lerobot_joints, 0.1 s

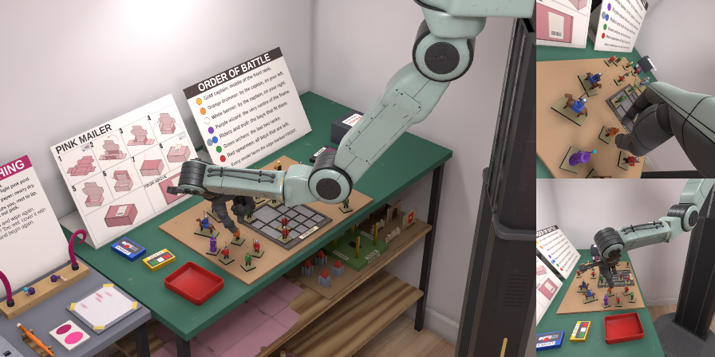R joints 10 26 61 -39 -106 95, 543 -210 77, -22 1 -97, -39 -92 8, 9, tips 19 36 148, 21 76 150, 8 52 89, -13 49 80. Torso joints 782. Base. Camera 287 1518 1370, 8 -83 -55, -100 -9 -1
{"j1.pos": 9.6, "j2.pos": 26.1, "j3.pos": 61.3, "j4.pos": -39.0, "j5.pos": -106.3, "j6.pos": 94.5, "grip.pos": 8, "thumb_x.pos": 18.9, "thumb_y.pos": 36.1, "thumb_z.pos": 148.5, "index_x.pos": 20.8, "index_y.pos": 76.4, "index_z.pos": 150.3, "middle_x.pos": 8.1, "middle_y.pos": 52.3, "middle_z.pos": 89.4, "ring_x.pos": -13.3, "ring_y.pos": 48.5, "ring_z.pos": 79.6, "t1.pos": 781.8, "forward.pos": 0.0, "left.pos": 0.0, "turn_left.pos": 0.0}

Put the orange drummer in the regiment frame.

{"j1.pos": 9.7, "j2.pos": 26.1, "j3.pos": 61.1, "j4.pos": -38.9, "j5.pos": -105.9, "j6.pos": 94.8, "grip.pos": 8, "thumb_x.pos": 19.1, "thumb_y.pos": 36.7, "thumb_z.pos": 148.5, "index_x.pos": 20.3, "index_y.pos": 75.7, "index_z.pos": 150.2, "middle_x.pos": 8.0, "middle_y.pos": 52.3, "middle_z.pos": 89.6, "ring_x.pos": -13.3, "ring_y.pos": 48.4, "ring_z.pos": 78.9, "t1.pos": 781.7, "forward.pos": 0.0, "left.pos": 0.0, "turn_left.pos": 0.0}
